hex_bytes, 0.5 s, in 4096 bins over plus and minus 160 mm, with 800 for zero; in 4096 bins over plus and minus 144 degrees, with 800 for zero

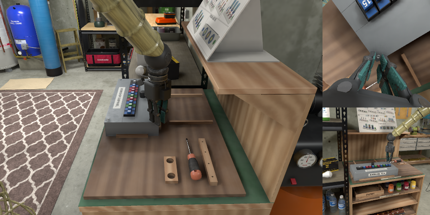R -8 460 717, 0 100 -1, 75 0 66, 16. Camera 558, 0 50 86, 100 -1 0

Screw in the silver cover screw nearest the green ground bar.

8748B98018027FD472DBF
